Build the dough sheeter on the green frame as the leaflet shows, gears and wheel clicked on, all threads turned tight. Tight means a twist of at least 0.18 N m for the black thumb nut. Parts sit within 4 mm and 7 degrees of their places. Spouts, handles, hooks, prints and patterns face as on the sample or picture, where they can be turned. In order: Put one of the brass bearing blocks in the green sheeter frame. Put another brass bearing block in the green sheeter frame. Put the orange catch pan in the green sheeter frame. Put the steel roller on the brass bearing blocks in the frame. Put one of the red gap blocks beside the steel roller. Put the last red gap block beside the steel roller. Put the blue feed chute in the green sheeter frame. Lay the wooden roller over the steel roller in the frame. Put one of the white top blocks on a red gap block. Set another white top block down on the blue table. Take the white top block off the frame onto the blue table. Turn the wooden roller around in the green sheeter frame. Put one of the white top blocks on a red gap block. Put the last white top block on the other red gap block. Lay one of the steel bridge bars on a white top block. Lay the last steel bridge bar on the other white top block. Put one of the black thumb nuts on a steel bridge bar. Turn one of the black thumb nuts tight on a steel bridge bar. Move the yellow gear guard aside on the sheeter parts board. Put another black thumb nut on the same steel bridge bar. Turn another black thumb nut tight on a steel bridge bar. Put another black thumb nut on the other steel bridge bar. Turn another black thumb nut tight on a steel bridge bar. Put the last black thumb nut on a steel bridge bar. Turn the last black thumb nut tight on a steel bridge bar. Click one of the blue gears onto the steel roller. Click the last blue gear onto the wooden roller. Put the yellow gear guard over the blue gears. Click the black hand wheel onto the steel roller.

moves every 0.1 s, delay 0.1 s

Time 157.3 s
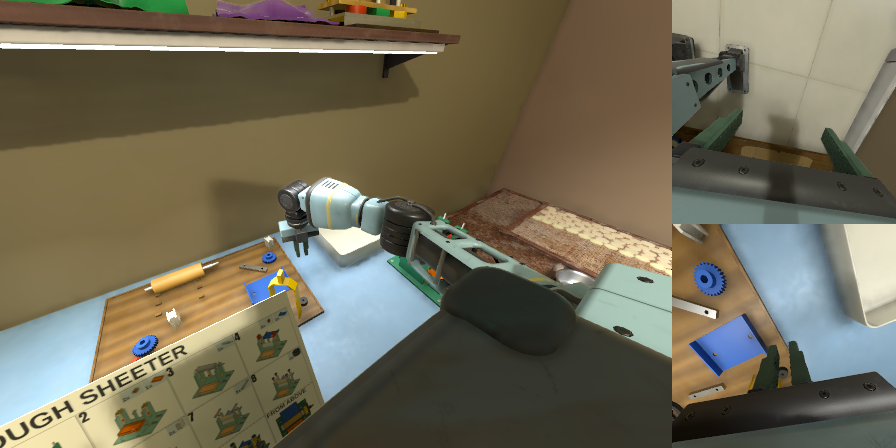C536 R473629386499600500595501533015e531569341 L436760180501600500417500444110e445629164

B500517560
B500515553
B500511540
B500506522
hold
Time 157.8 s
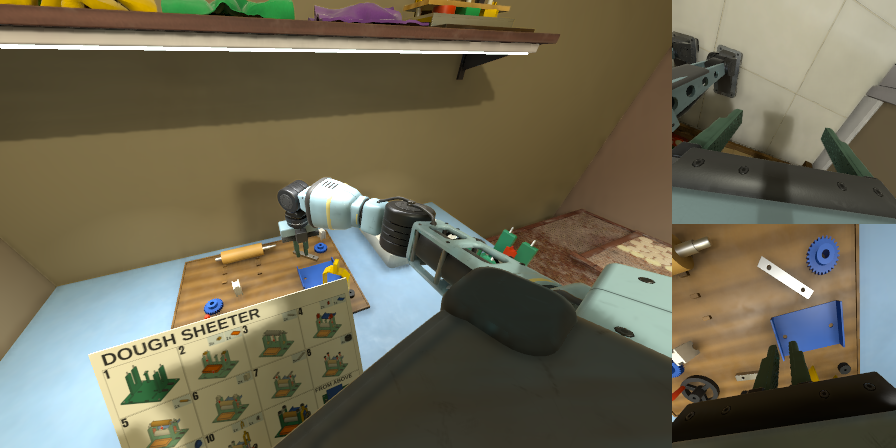C536 R473629387500600500595500533015e535569342 L437760181501600500417501444110e445630166

hold
hold
hold
hold
hold
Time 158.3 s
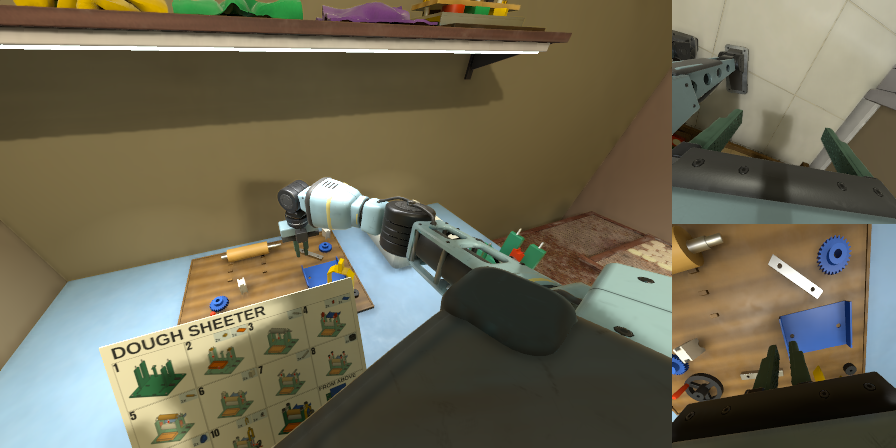C536 R473629387499600500595500533015e535569341 L436760181501600500417501444110e445630166

hold
hold
Re500493502
Re500487503
Re500484503
R501500500e499484502
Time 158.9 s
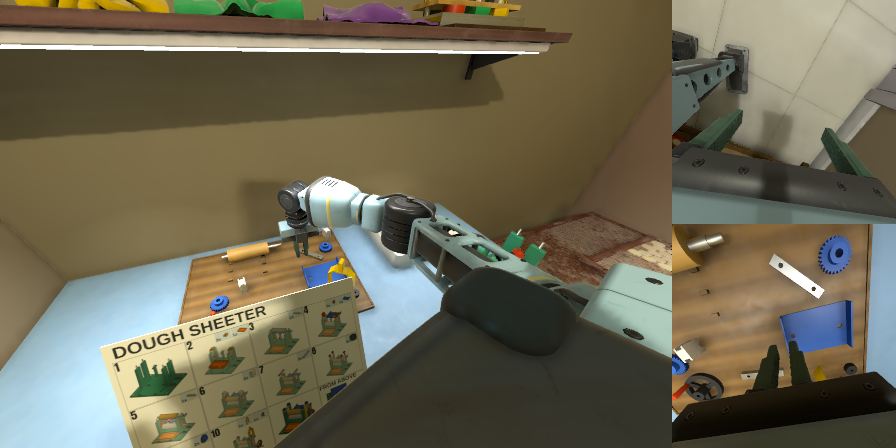C536 R473629386499600500595500533015e536566342 L436760181501600500417501444110e445630166

Re499485502
R501500500e498485502
Re496485501
Re496484501
R500500500e494485500
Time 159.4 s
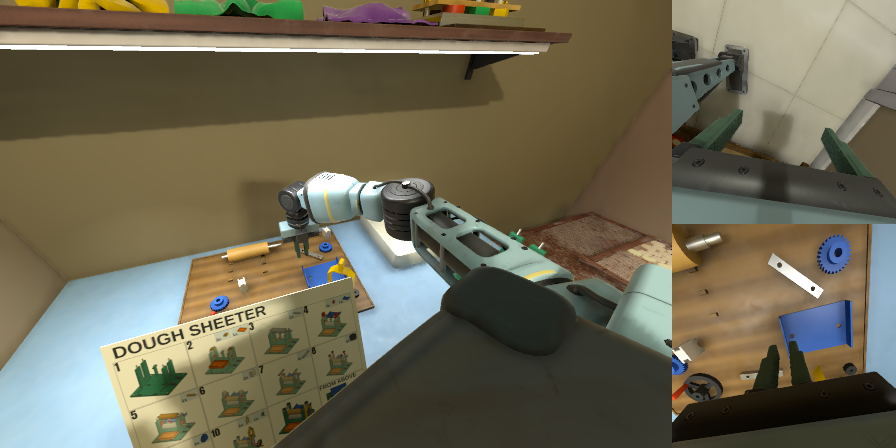C536 R473629387499600501595500533015e534557343 L436760181501600500417501444110e445630167

Re494486500
R500498501500500500500e493485499
R501501500e492487498
Re492486498
Re492487497
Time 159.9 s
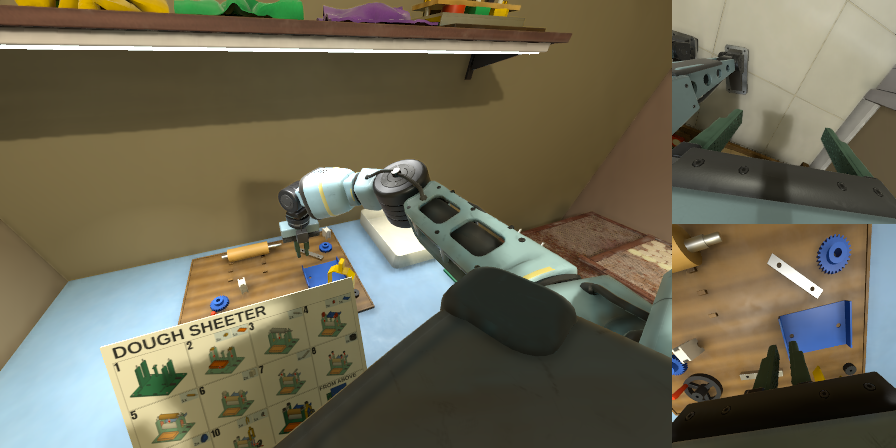C536 R473629387499600500594500533015e531549343 L436760181501600500417501444110e445630166

R501501500e491488497
Re490487496
R501500500e491490496
Re494494498
hold
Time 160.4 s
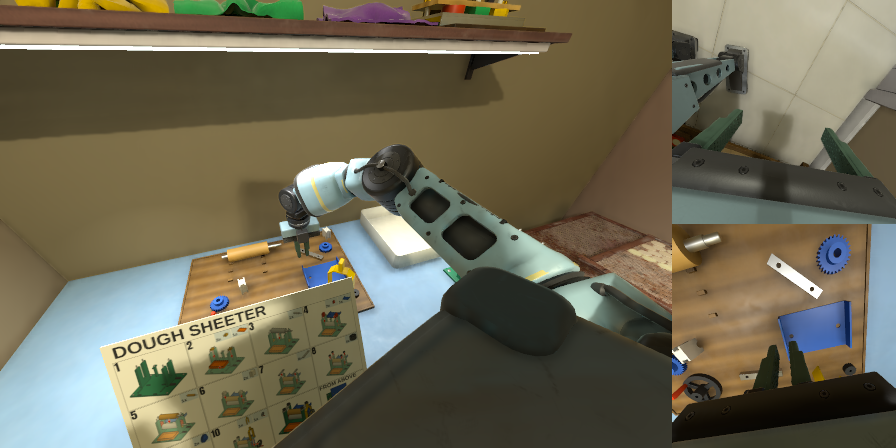C536 R473629387499600500594501533015e526543341 L436760181501600500417501444110e445630166

hold
hold
hold
R499507501
R498514502e498518501
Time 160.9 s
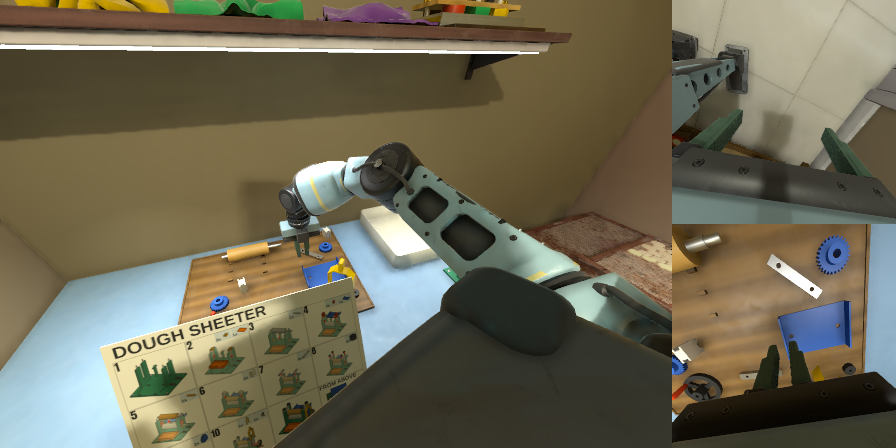C536 R473629387499600500594501533015e526542340 L436760181501600500417501444110e445630166

R498521502500500499500e497526500
R498523502e495527499
R498520500e495521499
R499513501500500500500e497514499
R500507501e499509500
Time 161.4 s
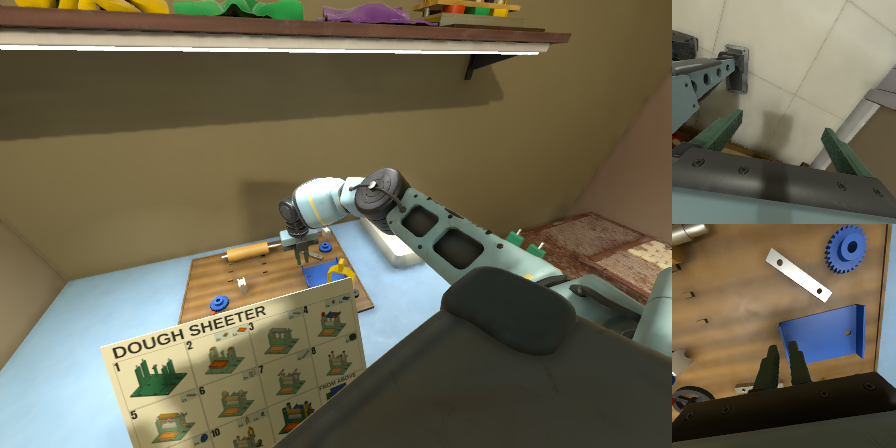C536 R472639387500600500594500533015e524554340 L436760181501600500417501444110e445630167

R500505500e501506500
Re501505500
R500501500
hold
hold
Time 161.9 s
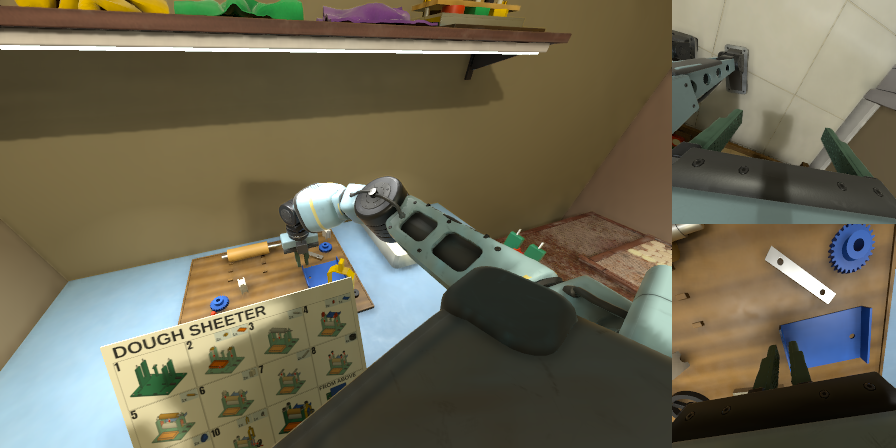C536 R472641388500600500594500533015e524557340 L436760181501600500417501444110e444630167

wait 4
R501501500
hold
hold
hold
R499506500
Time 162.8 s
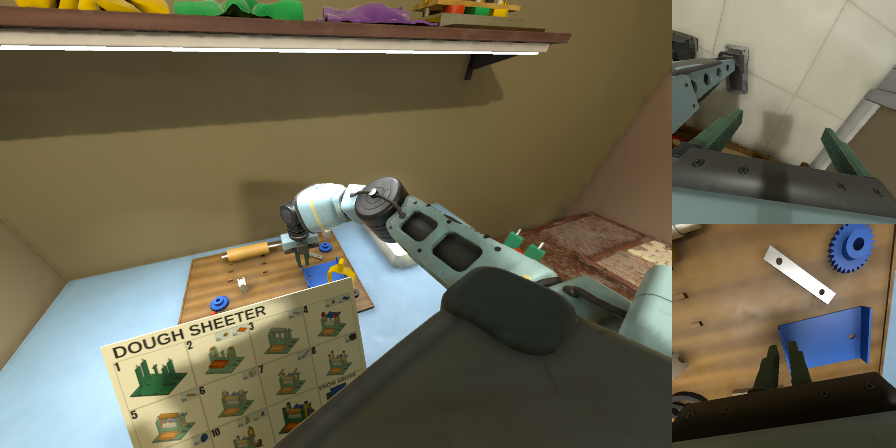C536 R472642388500600500594500533015e524557340 L436760181501600500417501444110e445630167

R498513501499499500500e497517497
R499518500e496521496
R500518500
R499512501
R499510500
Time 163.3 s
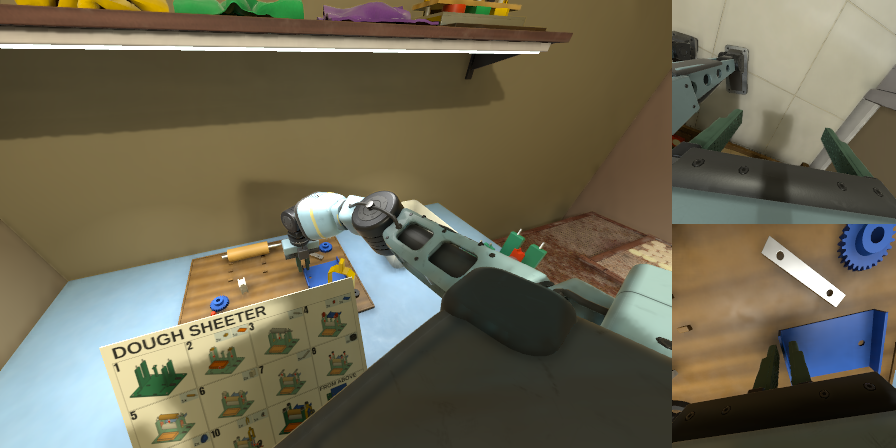C536 R472649388500600499594500533015e521566337 L436760181501600500417501444110e445629166

hold
R500501500
R500500500500500500494
hold
R500500500500500500497
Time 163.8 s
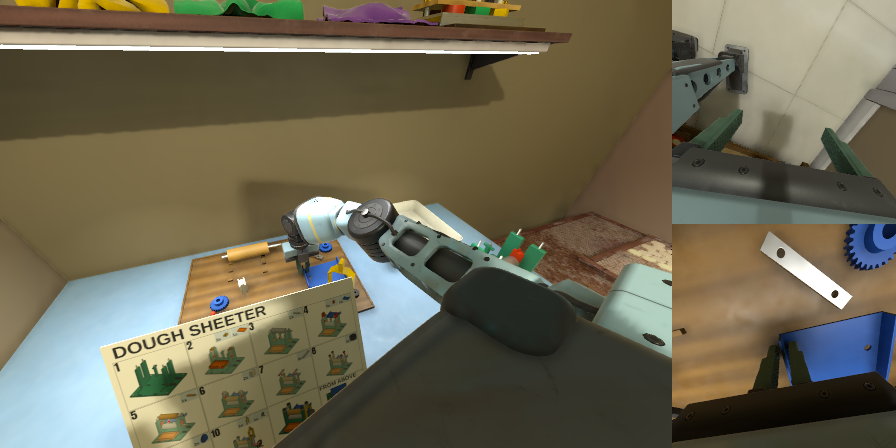C536 R472651388500600499594500533010e521567337 L436760181501600500417501444110e445630166

hold
R500500500500500500497
hold
hold
R501492500
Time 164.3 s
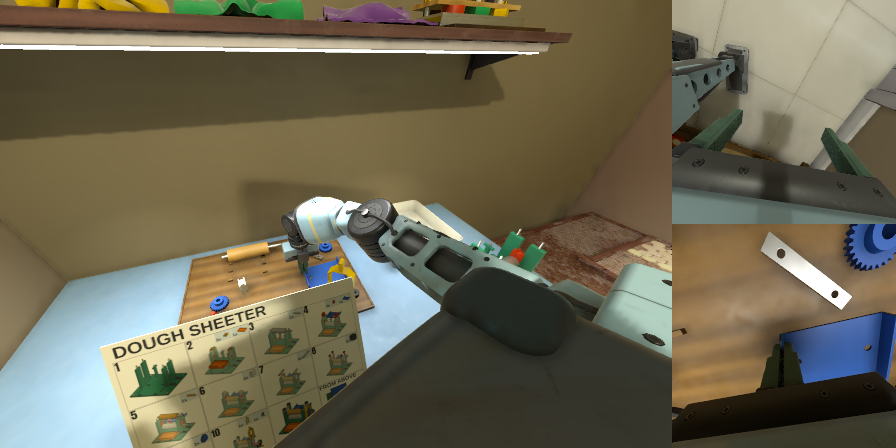C536 R472651388500600499594500533003e521567337 L436760181501600500417501444110e445630166

R505484500
R518475502
R532473502500500500500
R543474503
R549478503
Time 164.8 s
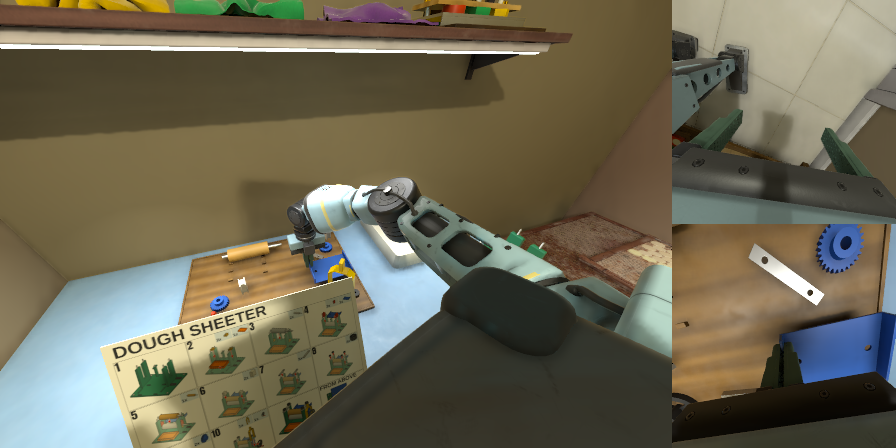C536 R479642389500600500594500534003e533556343 L436760181501600500417501444110e445630166

R550481504
R550481504
R550481504
R549481504
R549481504e545495493
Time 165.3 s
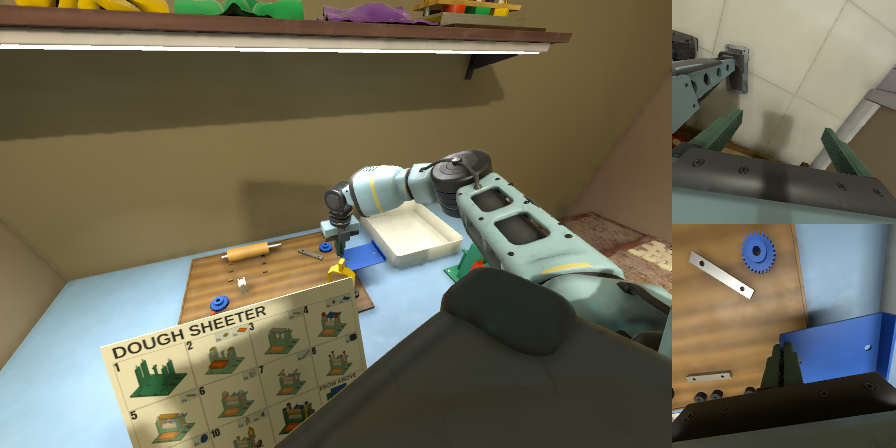C536 R506630391500600500594500534003e561546346 L436760181501600500417501444110e445630166

R549481504
R550481504
R549481504
R549481504
R549481504
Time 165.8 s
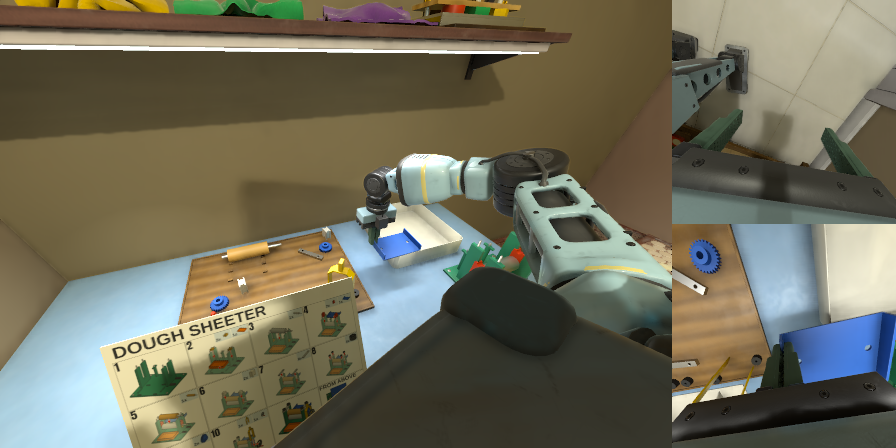C536 R533620393500600500594500534003e585544340 L436760181501600500417501444110e445630166

R549481505
R549481505
R549481505e525497483
R549481504
R549480504
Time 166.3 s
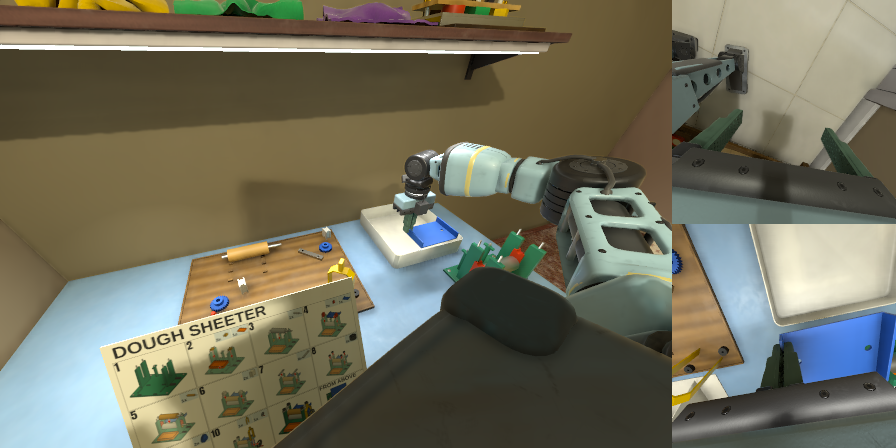C536 R561610395500600500594500534003e602543331 L436760181501600500417501444110e445630166

R549481505
R549481505
R549481504
R548483504
R546488504
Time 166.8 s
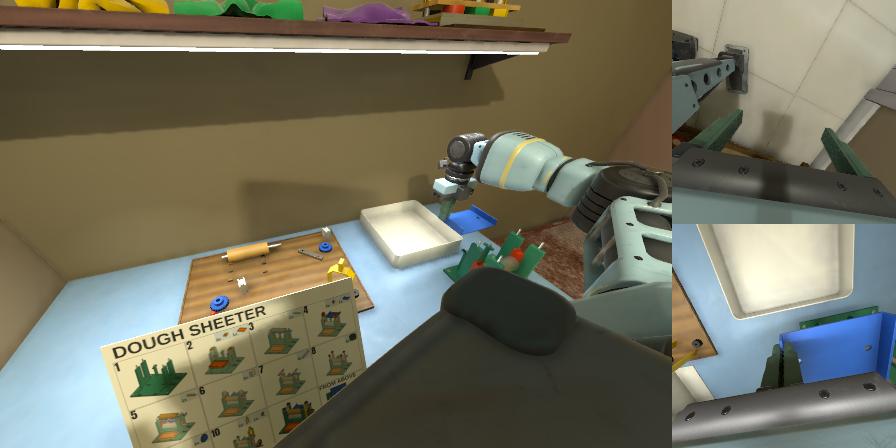C536 R588599397499600500594501534003e611545324 L436760181501600500417501444110e445630167

R539501504
R530515503
R518532502
R508543501
R503545500501500500500
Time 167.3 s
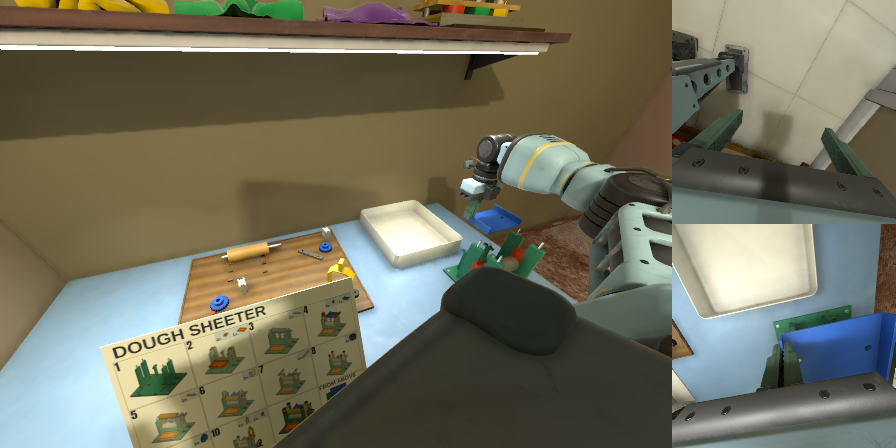C536 R607604399500600500594500534003e612547323 L436760181501600500417501444110e445630167

R500540500
R500529500
R500518500
R500509500
R499505500
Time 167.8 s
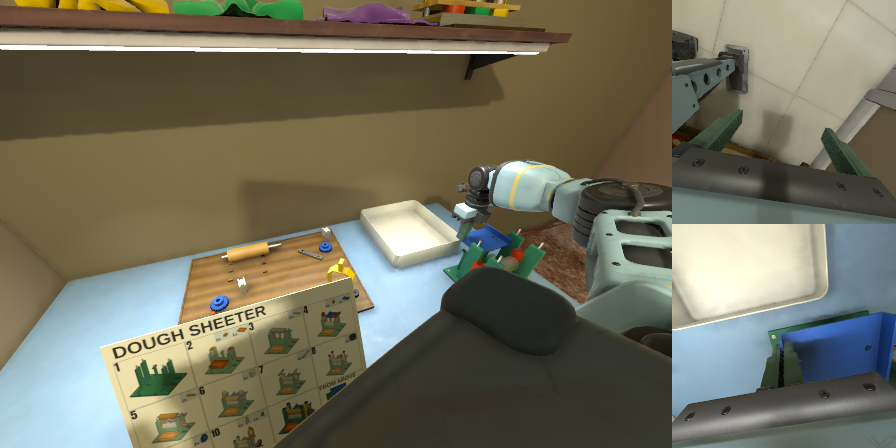C536 R607623399500600501594500534003e611550324 L436760181501600500417501444110e445630166

hold
R500501500
R500501500
hold
hold
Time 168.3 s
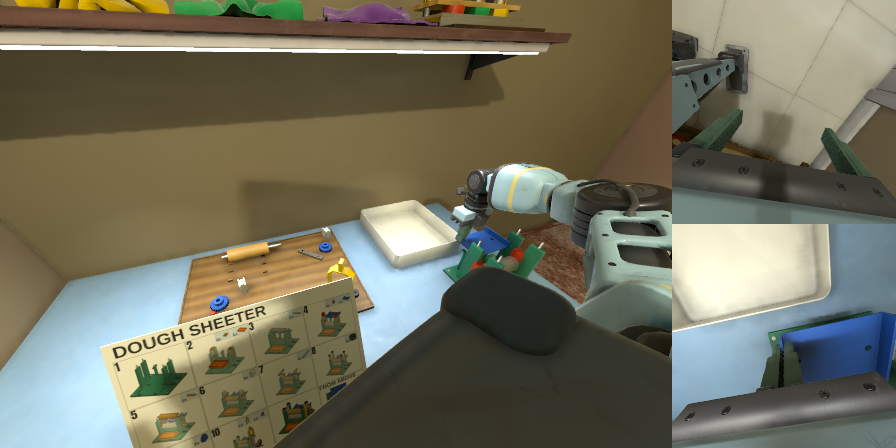C536 R607625399500600501594500534003e611551324 L436760181501600500417501444110e445630167

hold
R500500499
R499501497
R499502497
R500504498499501499500
R500505499
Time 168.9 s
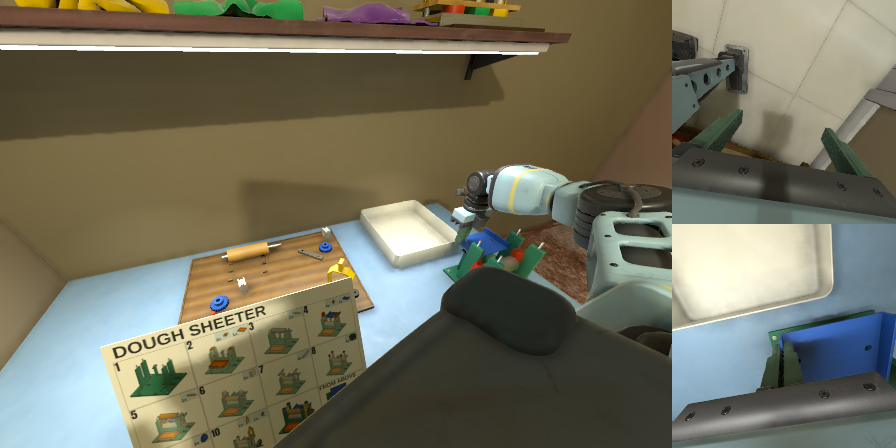C536 R607625398500600501594500534003e611551324 L436760181501600500417501444110e445630167

R500505500500500500500
R500505500
R501506499
R500506500
R500505500
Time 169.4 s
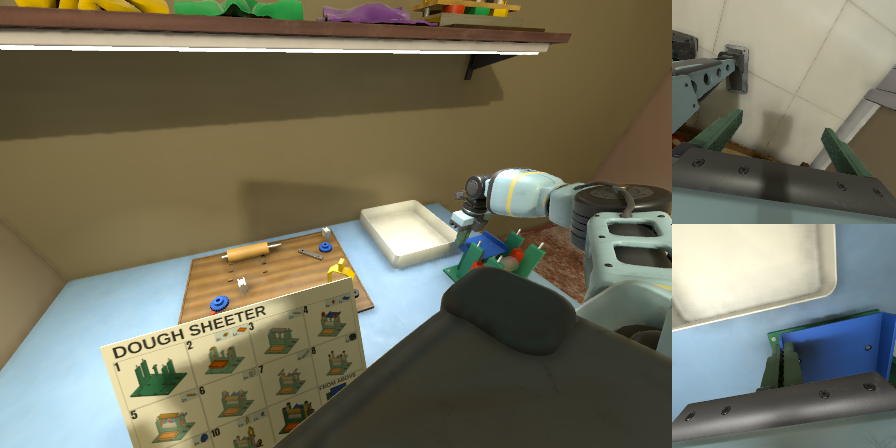C536 R607629398500600500594500533003e610552325 L436760181501600500417501444110e445630167

R500505500
R500505500
R500504500
hold
hold
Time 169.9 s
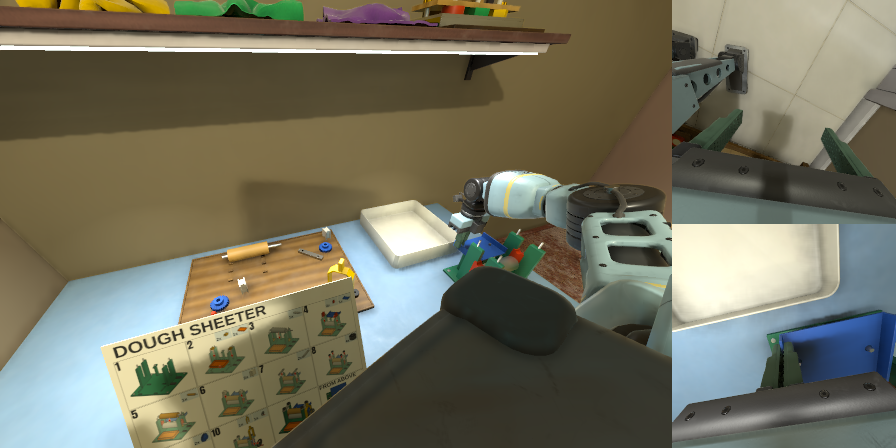C536 R607630398500600500594500533003e610552325 L436760181501600500417501444110e445630167

hold
R500500501500500500500
hold
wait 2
R501501499500500500510
hold
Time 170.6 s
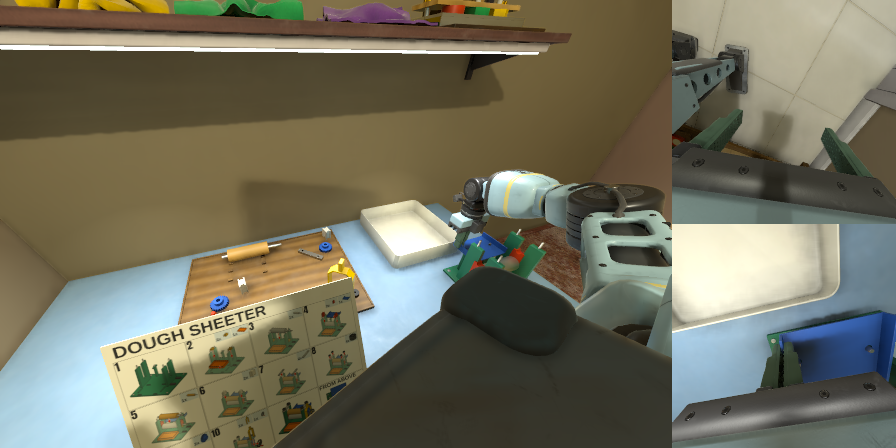C536 R607630398500600500594500533003e609552325 L436760181501600500417501444110e445630167

hold
hold
hold
R499495500
R499490500
R497486502501496500500
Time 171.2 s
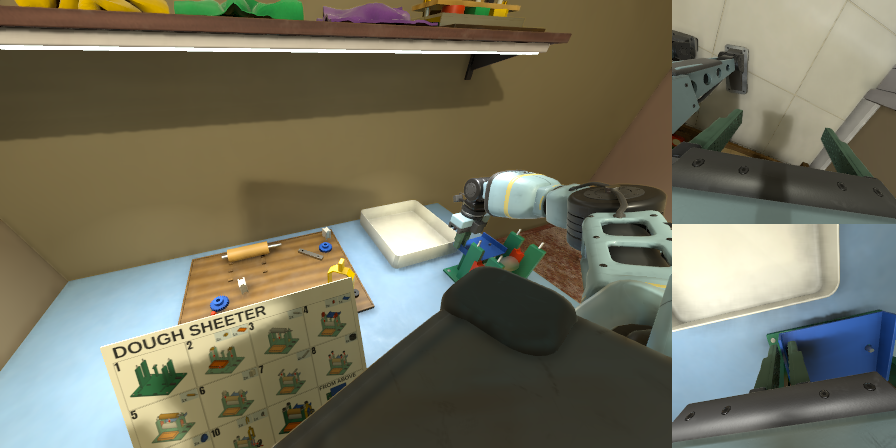C536 R607630398500600500594500533013e610552325 L436760181501600500417501444110e445630167

R492485505502490499500
R486489509503486499500
R482496511503484498500
R480501512502483498500
R479503512502483498540
